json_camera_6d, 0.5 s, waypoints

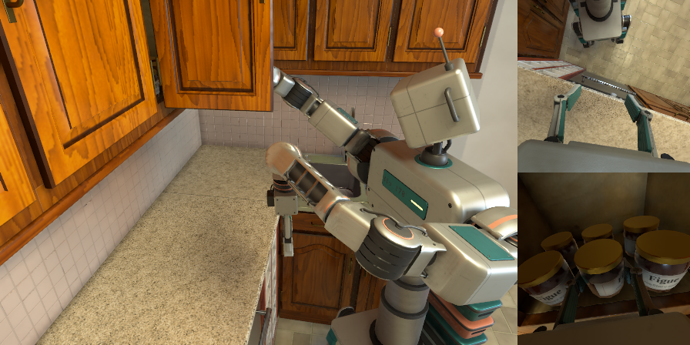R -342 -317 1216, -91 25 32, 18 -47 86, 69. L 86 192 1035, 8 87 49, -6 49 -87, 96. Camera 932, -2 -88 -47
{"right": {"position": [-0.342, -0.317, 1.216], "rotation": [-0.368, -0.844, -0.390, 0.177, -0.475, 0.862], "gripper": 0.069}, "left": {"position": [0.086, 0.192, 1.035], "rotation": [0.995, -0.043, -0.091, -0.058, 0.494, -0.867], "gripper": 0.096}}

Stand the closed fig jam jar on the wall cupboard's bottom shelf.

{"right": {"position": [-0.343, -0.311, 1.219], "rotation": [-0.365, -0.845, -0.390, 0.177, -0.474, 0.863], "gripper": 0.086}, "left": {"position": [0.086, 0.192, 1.035], "rotation": [0.995, -0.043, -0.090, -0.057, 0.495, -0.867], "gripper": 0.096}}
